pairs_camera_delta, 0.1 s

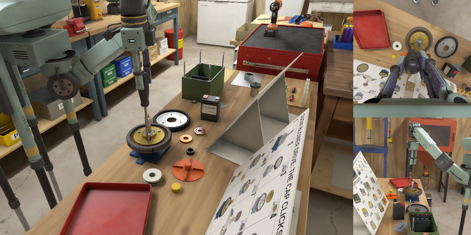R -98 -104 712, 4 85 53, 12 -53 84, 31. Base. Camera 570, -2 -85 -53

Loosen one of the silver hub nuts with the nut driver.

position x=+0 y=-2 z=+2 rotation rx=+0.9 ry=+24.9 rz=+15.8 grip=-9 | base forward=+0 left=+0 turn_left=+0.0
